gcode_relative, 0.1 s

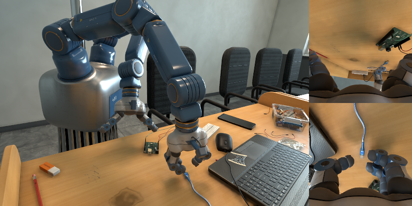R 570 -409 52, 14 6 -99, -90 -42 -15, 24, tips 0 -24 108, 15 23 109, -15 23 109. L 365 -323 72, 16 -46 -87, 82 55 -14, 115, tips 0 92 100, 15 -91 103, -15 -91 103. Camera 556 -853 386, -19 92 -35, 97 22 6

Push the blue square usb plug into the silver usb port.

T1 G91 G1 X1.3 Y-2.5 Z-7.6 A0.0 B0.0 C-0.2 S24.3
